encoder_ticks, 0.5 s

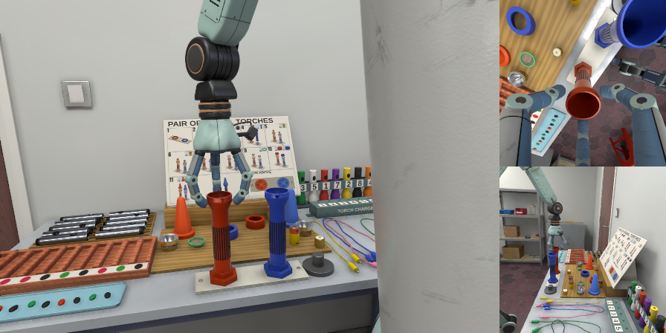R joints -15 22 118 -4 32 -147, 396 110 184, 0 0 -100, -97 26 0, 57, tips 0 -36 147, 31 18 147, -32 19 146. Torso joints 272. Base. Camera -134 303 351, 88 -43 -19, -45 -89 -3
1878,2299,3388,2003,2417,376,57,0,-36,147,31,18,147,-32,19,146,272,0,0,2048

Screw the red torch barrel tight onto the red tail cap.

1878,2299,3387,2003,2417,176,57,0,-36,147,32,18,147,-32,19,146,272,0,0,2048
